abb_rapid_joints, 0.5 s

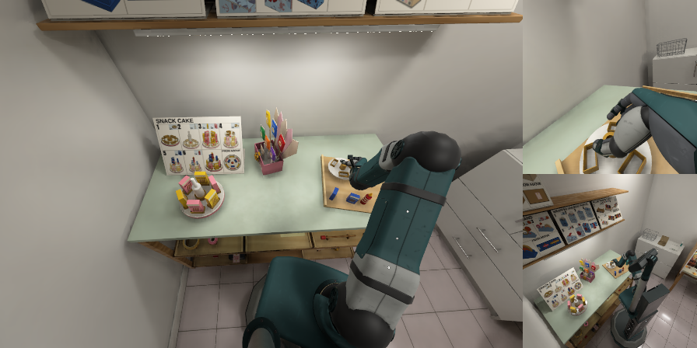R joints 6 47 111 -39 67, 711 -30 99, 65 49 -58, 60 -80 0, 28, tips 15 17 124, 15 77 126, 6 43 74. Torso joints 671. Base. Head 19 54. Camera 9 197 774, 56 19 -80, 33 -95 0
MoveAbsJ [5.9,46.5,110.6,-39.4,66.6], vmax, fine, tool0;
g_MoveTo 28.0;
Set_thumb [15.4,16.9,124.3];
Set_index [15.5,76.5,125.5];
Set_middle [6.5,43.4,74.4];
Set_torso [671.4];
Set_base [0.0,0.0,0.0];
Set_head [19.0,53.5];

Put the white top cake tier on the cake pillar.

MoveAbsJ [6.0,48.4,110.1,-41.1,67.3], vmax, fine, tool0;
g_MoveTo 27.6;
Set_index [15.5,76.3,125.5];
Set_middle [6.5,43.5,74.2];
Set_base [0.1,0.0,0.0];
Set_head [18.9,53.5];
